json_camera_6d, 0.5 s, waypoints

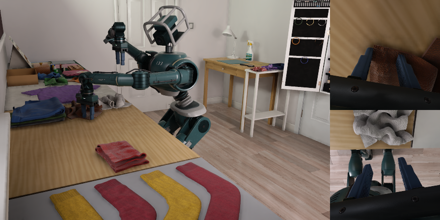R -273 -289 1836, -1 95 30, -61 -24 75, 46. L -410 35 1606, -3 95 30, -88 -17 44, 42. Base. Camera 1337, 1 -95 -30
{"right": {"position": [-0.273, -0.289, 1.836], "rotation": [-0.792, 0.175, -0.585, -0.610, -0.242, 0.754], "gripper": 0.046}, "left": {"position": [-0.410, 0.035, 1.606], "rotation": [-0.467, 0.253, -0.847, -0.884, -0.165, 0.438], "gripper": 0.042}, "base": [0.000, 0.000, 0.000]}

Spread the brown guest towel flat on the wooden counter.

{"right": {"position": [-0.273, -0.289, 1.836], "rotation": [-0.792, 0.176, -0.584, -0.610, -0.241, 0.755], "gripper": 0.046}, "left": {"position": [-0.414, 0.038, 1.609], "rotation": [-0.467, 0.256, -0.846, -0.883, -0.173, 0.436], "gripper": 0.033}, "base": [0.000, 0.000, 0.000]}
